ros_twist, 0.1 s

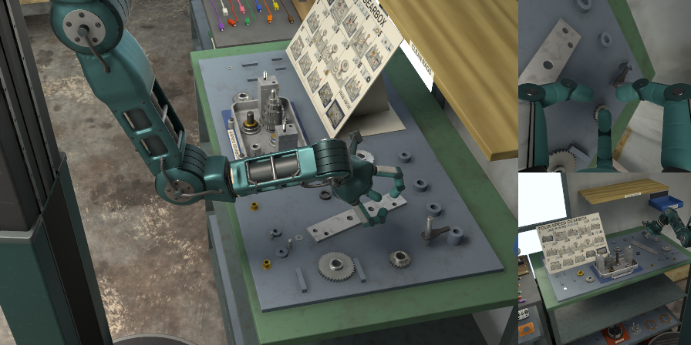R 576 96 961, 71 15 -69, 51 -78 36, 31, tips 0 -24 136, 21 12 136, -20 12 136. Base. Camera 385 -923 1941, -5 75 -66, 100 6 -1

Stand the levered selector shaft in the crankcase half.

twist: {linear: {x: 0.185, y: -0.065, z: 0.001}, angular: {x: 0.41, y: 0.88, z: -0.72}}
gripper: {position: 0.030}
thumb: {thumb_x: 0.000, thumb_y: 0.000, thumb_z: 0.000}
index: {index_x: 0.000, index_y: 0.000, index_z: 0.000}
middle: {middle_x: 0.000, middle_y: 0.000, middle_z: 0.000}
cmd_vel: {linear: {x: 0.000, y: 0.000}, angular: {z: 0.00}}
